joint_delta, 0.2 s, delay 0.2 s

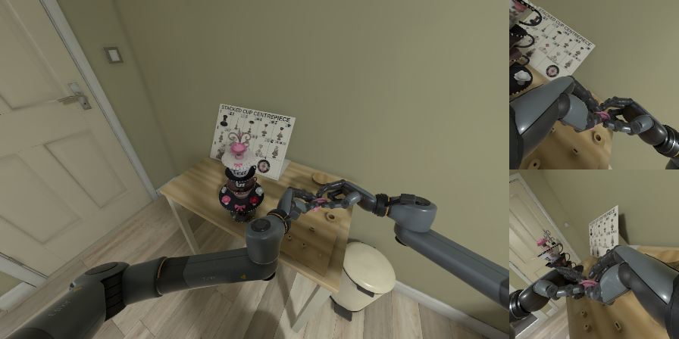R joints -23 73 -2 109 -20 40 149, 461 -260 899, -2 94 -34, 99 6 12, 16, tips 17 30 124, 25 63 125, 6 63 125, -13 40 65. L joints 43 24 -75 113 -20 -49 147, 457 -223 901, 12 -93 -34, -99 -11 -4, 0, tips 17 -38 123, 24 -53 125, 6 -52 124, -13 -42 57. Torso joints 532. Base. Head -6 39. Camera 136 -10 1298, 78 -9 -62, -11 -99 0

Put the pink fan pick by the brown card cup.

R496506511489507514501501i500500500m500500500r500500501 Lt501492497i500506498m500504498r500501501
